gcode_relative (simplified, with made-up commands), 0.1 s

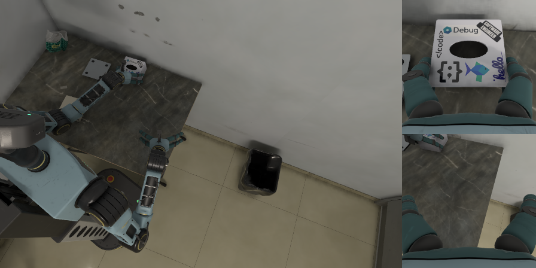R 429 -132 888, 63 45 -64, 57 -82 -1, 112, tips 19 -93 114, 19 93 114, -19 93 114, -19 -93 114. L 625 258 786, 64 23 -73, 32 -95 -1, 112, tips 19 69 129, 19 -71 128, -19 -73 127, -19 71 127. Base. Camera 138 -459 2024, 33 15 -93, 59 -81 8

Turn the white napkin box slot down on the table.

T1 G91 G1 X-1.5 Y12.2 Z-0.6 A3.7 B1.4 C0.6 S111.7
T2 G91 G1 X-3.9 Y-3.7 Z13.6 A-1.9 B-0.2 C-0.3 S108.6
